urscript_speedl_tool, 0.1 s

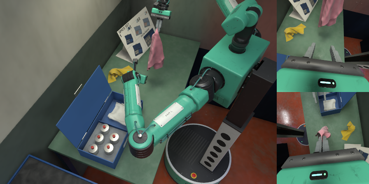R 115 819 1134, -17 88 -44, -93 1 37, 2. L 11 983 900, 28 67 69, 93 0 -37, 50. Base. Camera 2135, -1 78 62, 100 1 0

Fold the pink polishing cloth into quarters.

speedl(in_tool([0.000, 0.000, 0.000, 0.00, 0.00, 0.00]), a=5) # right
rq_move(255) # right
speedl(in_tool([0.000, 0.000, 0.000, 0.00, 0.00, 0.00]), a=5) # left
rq_move(138) # left
set_base([0.000, 0.000, 0.00])
